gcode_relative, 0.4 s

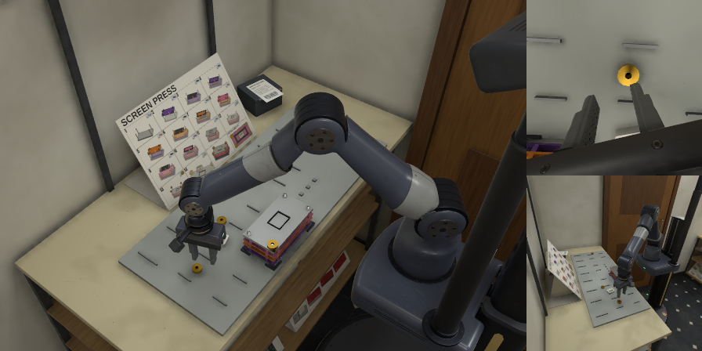R 504 305 69, 0 1 -100, 94 35 0, 38. Base. Camera -94 852 1153, 42 -57 -71, -80 -60 -1

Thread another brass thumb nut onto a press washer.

G91 G1 X14.6 Y14.1 Z-10.1 A-0.2 B0.1 C20.7 S38.0
